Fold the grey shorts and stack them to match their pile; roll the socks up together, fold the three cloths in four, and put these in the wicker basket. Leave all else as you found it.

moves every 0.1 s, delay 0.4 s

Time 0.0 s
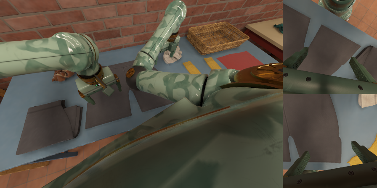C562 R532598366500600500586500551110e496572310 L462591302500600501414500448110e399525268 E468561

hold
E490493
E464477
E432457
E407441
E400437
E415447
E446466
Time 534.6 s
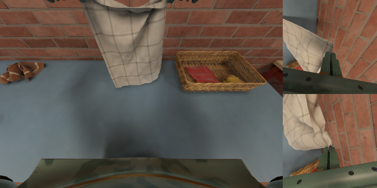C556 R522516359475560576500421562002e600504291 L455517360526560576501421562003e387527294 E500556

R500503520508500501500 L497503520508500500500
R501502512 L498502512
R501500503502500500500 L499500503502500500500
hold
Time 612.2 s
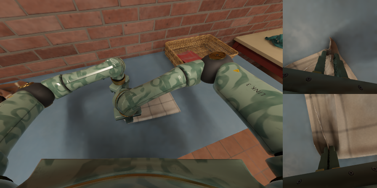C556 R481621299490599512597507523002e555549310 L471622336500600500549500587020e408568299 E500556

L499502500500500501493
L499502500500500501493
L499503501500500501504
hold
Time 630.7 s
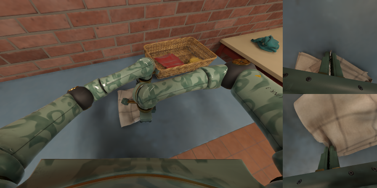C556 R503620300499600503497496600003e574553307 L504622335500600500546500411006e441576301 E500556

R497488501501498500500 L494484500497500499500
R497488500501497500500 L494484500498499499500
R497489500501497500500 L493485500498499500500
R496489500501497500500 L491485500
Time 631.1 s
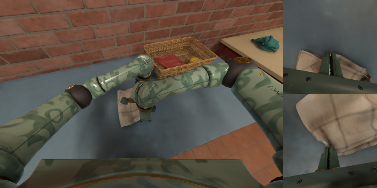C556 R502617300499600504495496600003e573552307 L503619335501600498546497411005e439575302 E500556

R495489500501497501500 L490486500499499500500
R494489500501497501500 L490487499
R494488500501498500500 L490487499499499500500
R493489499501498500500 L489487499499499500500
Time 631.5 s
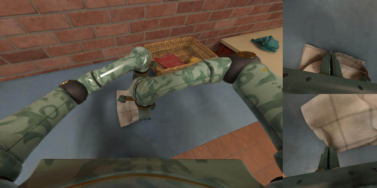C556 R501612300499600506491494599003e572548309 L500612335502600494547494412004e436571304 E500556

R492489499501497500500 L488488498499499500500
R492489499501497500500 L487488498499499500500
R492490499501497500500e493496501 L487489498499499500500
R495493499e496499500 L492494499
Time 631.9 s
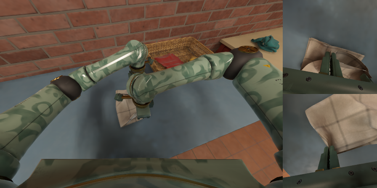C556 R498607300498600507488492599003e570544309 L496606335502600494548493413004e432567306 E500556

L497498500499500500500
hold
hold
hold
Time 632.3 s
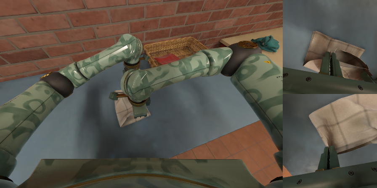C556 R495603300497600509483491598003e567541310 L490602335502600493549492413004e426563307 E500556

hold
R496496499500499499500 L495493498501500499500
R492492499500498498500 L489487498501499498500
R490489498501497498500 L485484498
R490490497501497498500 L486485497500499499500
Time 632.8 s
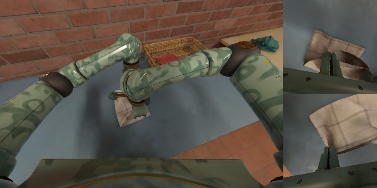C556 R495603300497600509483491598003e566542310 L490602335502600492549491413004e426563307 E500556

R490491498501497498500 L486486497500499499500
R489491498500497498500 L485487497500499498500
R488491497500497498500 L484487497500499498500
R488491498501498498500 L484487497
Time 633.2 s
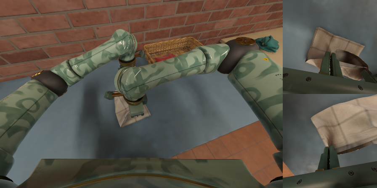C556 R492600300499600509481491598003e563539311 L486598334505600493550491414004e421561306 E500556

R488492498501498498500 L484487497500499499500
R488492497501497498500 L484488497501499498500
R487492497500497498500 L483488496501500498500e483499493
R487492497500498497500 L482488495501500498500
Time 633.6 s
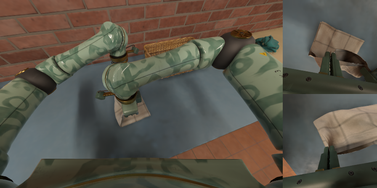C556 R487596299502600510476491597003e556535311 L480592333507599493551490415004e413557305 E500556

R487492498501499497500 L482489495501500497500
R486492497501499497500 L481489496501500497500
R485493497501498497500 L481491495500500497500
R486496496501498497500 L482495495500500498500
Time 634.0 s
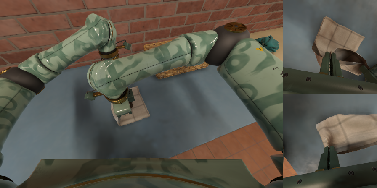C556 R482593298505599511472491596003e549531310 L473587332510599495552490415004e406555303 E500556

R485502494 L482504494500500499500
R484508493e482510495 L482512494
R485512493 L485519495
R489513494 L489520497
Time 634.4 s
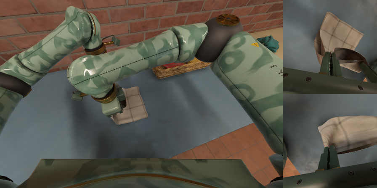C556 R475590298509599512469491595003e540527308 L465582330515599496551489415004e397554299 E500556

R497510497500500502500 L496516498500500502500
R504507499499500503500 L504510500500500503500
R510505501498500504500 L511507503499500504500
R514503502498500504500 L515505504499500504500
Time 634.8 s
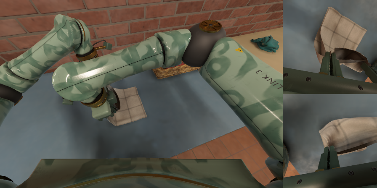C556 R469593296511599513469491595003e532530306 L458587328516599496551488415004e391558293 E500556

R518503503499500504500 L519504505499500504500
R520503504499501503500 L521504505499500503500
R521503505498501503500 L523504506499500503500
R521503505498500503500 L523504506499500504500
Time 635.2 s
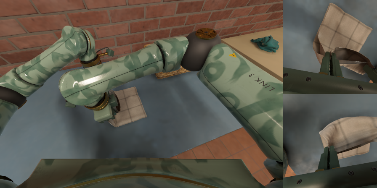C556 R470596295506599511469491595003e537534308 L459593328512599494552489415004e395561295 E500556

R521503504499500503500 L523505506499501504500
R520504504499500503500 L521506505500500503500
R518507503498500504500 L519509504499500504500
R516509503498500505500e527519499 L518511504499500505500
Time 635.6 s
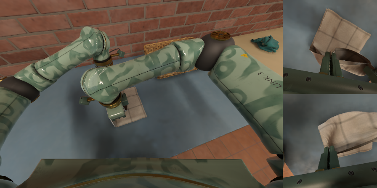C556 R477598297501600510470491595003e546536310 L467595330507599493552490415004e402560300 E500556

R516511503498500505500 L518512505499500505500
R516512503498500505500 L517514504499500505500
R516514503499500505500 L516516503498500505500
R515515502499500505500 L516516503498500505500
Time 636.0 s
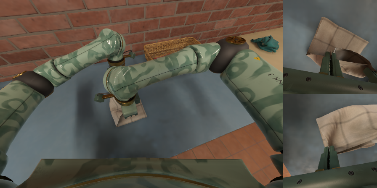C556 R486600299496600508470491595003e559540311 L476598333501600491553492415004e413559305 E500556

R514515502498500506500 L516516503499500506500e527508502
R513514502498500506500 L514515503499500505500
R512513502498500504500 L513515503499500504500
R510512502499500503500 L511513503499500503500
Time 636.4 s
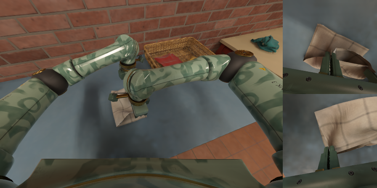C556 R494606301487599505471491595003e574550308 L485605335492599488553494416004e427561308 E500556

R509512502499500503500 L510513502499500503500
R509512502499500503500 L510513502500500503500
R508511501499500503500 L509513502500501503500
R507510500 L508512501500500502500
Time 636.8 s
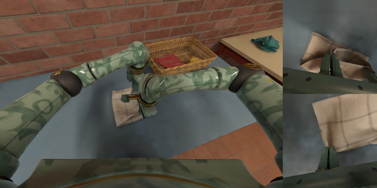C556 R498611302480598503471491595003e581556304 L490611336486598486554496416004e435563307 E500556

R504506500500500501500 L504507500500500501500
L501502500
hold
hold
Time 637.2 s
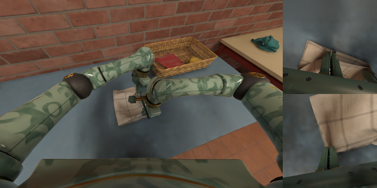C556 R502617302476597501472492596003e588561300 L494617337481597485554497416004e444565306 E500556

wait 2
R495500505501500497500 L495499505501500497500
R490499509502500494500 L491498510502500494500
R492499506502500494500 L492499508502500495500
R497500502
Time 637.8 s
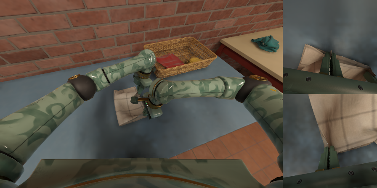C556 R503618303475597501472491596003e589563299 L496619337480597485554498416004e446566306 E500556

hold
hold
hold
hold
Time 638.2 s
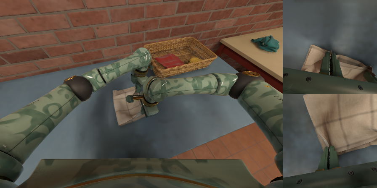C556 R501618305481598503471491595003e584560302 L493619340486598486553496415004e442568305 E500556

R500499499
R500499499500500500511 L500499500500500500510
R500500498 L499500501
R501500496500500500520 L499500502500500500523
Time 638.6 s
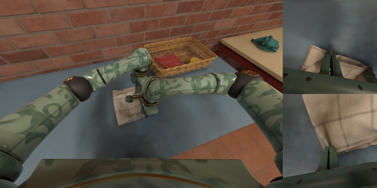C556 R501618305481598503471491595003e583560302 L493619340486598487553496415004e442568306 E500556

R502499495 L498499504
R502499494500500500512 L498498505500500500512
R502499494 L497498505
R501498494 L497499504
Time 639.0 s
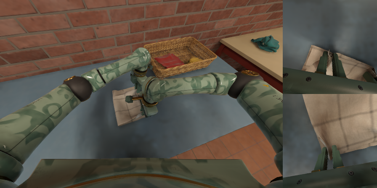C556 R501618305481598503471491595028e583560302 L493619340486598487553496415028e442568306 E500556

R501498496 L498499502
L499498501
R500499499
hold
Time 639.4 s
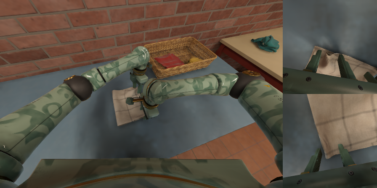C556 R502618303481598503471491595044e584560302 L492618343486598486553496415044e442567306 E500556

hold
R503493500 L502492501501500499500
R505486499501500498500 L504485502501500498500
R505483498 L504481503501500497500
R504484498500501498500 L502482503501499497503
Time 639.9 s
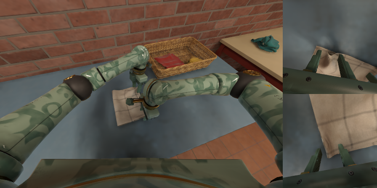C556 R502617302481598503471491595044e584560302 L492618343486598486553496415044e442567306 E500556

R503484498500506497500 L500483503501495498500
R502484497500511497503 L499483503501490499500
R501484497500513497500e493484505 L498483502501488498500
R500484497499513497506 L497484502502488498503
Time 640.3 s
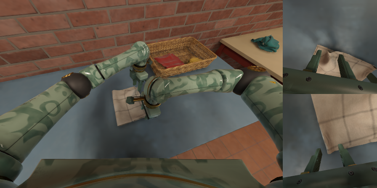C556 R503613301483598504471491595044e585556303 L493613344488599488553496415044e441564307 E500556

R499484497499514497500 L495484503502488498500
R499484497500514497500 L494484503502488498500
R498483497500513498500 L492484503501488498500
R497485497499512498500 L492486502501489498500
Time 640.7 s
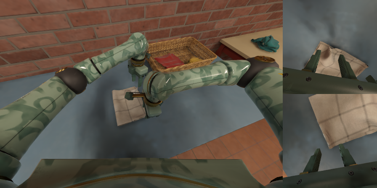C556 R504606301487599506484492598047e583549306 L493606346493599488563495422047e439560309 E500556

R497491497499508498500 L495491501501493499500
R499497499500503499500 L498496500500498500503
L500499500
hold
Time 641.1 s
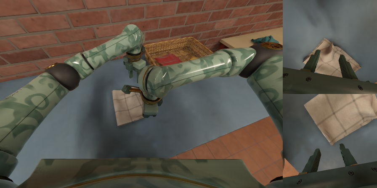C556 R504599299492599508505493600050e579540308 L490599347498599490576495435050e433556310 E500556

hold
hold
R493501498500507501500 L494502496500494500500
R486504497500514501500 L488504493500488500500
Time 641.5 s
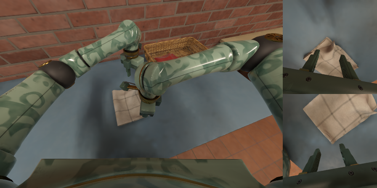C556 R503597299494600507512493599050e577536309 L489597348499600490580495440053e431554310 E500556

R482505498501517501500 L484505491499486501500
R482504498501517501500 L484505491499486501500
R484504497500517501500e479500502 L485505492499487500500
R484505497500517501500 L485504492499487500500
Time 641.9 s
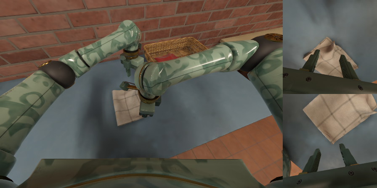C556 R502597299494600507516494599050e575536309 L488597347500600490582495442053e430555310 E500556

R484505497501517501500 L485504492499486501500
R484505497501517501500 L485505492499486501500
R484505497500517502500 L485505492499487501500
R483504498501517502500 L485505492499486500500
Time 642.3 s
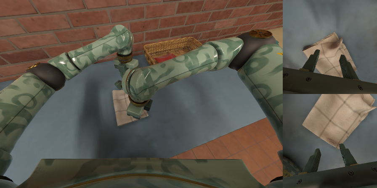C556 R493600298495599510543494590050e564535311 L480600343502599489593495463053e419556308 E500556

R484504498501517501500 L486504492499486500500
R484505497500516501500 L485504492499487500500
R484505497500516502500e482502498 L485505492499487501500
R484505497501517502500e482502498 L485505492498486501500
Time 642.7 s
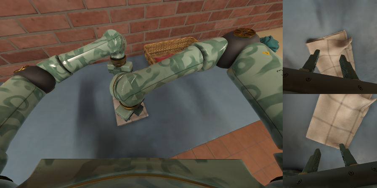C556 R487602297496599511563494578050e558534311 L474602341503599489598495480053e413556306 E500556

R484505497501517501500e480500497 L485505492498486501500
R483504497500517501500e479499496 L485505491499486500500
R483504497500517501500e480499495 L485505492499487500500
R485504497501515501500 L487504493499488501500
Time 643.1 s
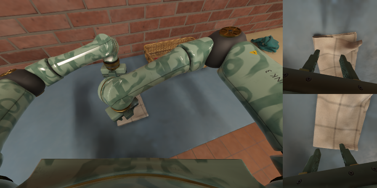C556 R480604296497599513580495559050e549534310 L468604338505599489600495501053e406557303 E500556

R491503498501509501500 L492502495500492501500
R498501499500503501500
hold
hold
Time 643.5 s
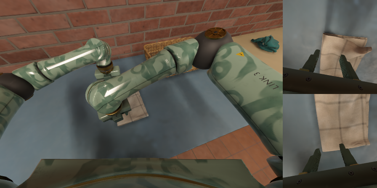C556 R473606296499599514593496537050e540533309 L461607334507599488597496522053e399557299 E500556

hold
hold
R498509500500500500504 L499509499
R497519501500500500507 L499519498500500500504
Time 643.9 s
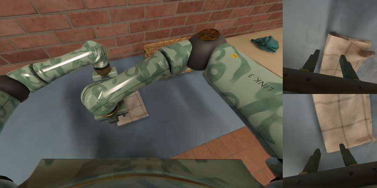C556 R471607295499599514596497528050e537533308 L459607333507599488596497529053e396557297 E500556

R497521501 L499521498e501517494
R499518501 L499518498
R500515500 L499516498
R500514499 L500515499500500500500
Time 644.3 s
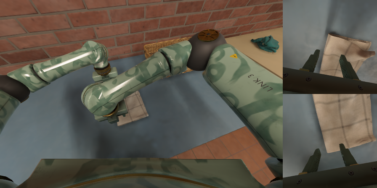C556 R470609295499599514596497529053e537534308 L459609333507599488596497529053e396558297 E500556

R500512500 L500513500
R500510499 L500510500
R500506499 L500505500
hold
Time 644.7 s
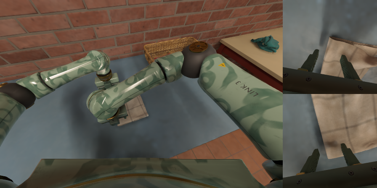C556 R470617296499599514596496529057e536540307 L459617332507599488596497529057e397564295 E500556

hold
R500499500
hold
hold
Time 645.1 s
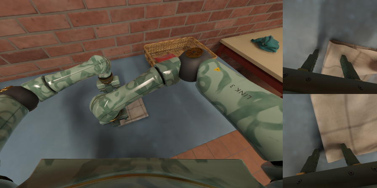C556 R470622296499599514596496529057e535544307 L459622333507599488596497529057e398566294 E500556

hold
R501499500
hold
hold
R500500500
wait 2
